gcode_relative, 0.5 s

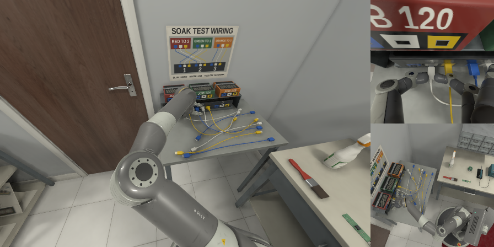R 685 409 47, 59 23 -78, 40 -91 4, 10, tips 0 -19 157, 30 126 155, 0 14 160, -30 125 157. Base. Head 17 41. Camera 37 207 558, 71 20 -67, 28 -96 1

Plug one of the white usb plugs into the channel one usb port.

G91 G1 X6.6 Y3.5 Z-1.5 A0.0 B0.0 C0.0 S0.0
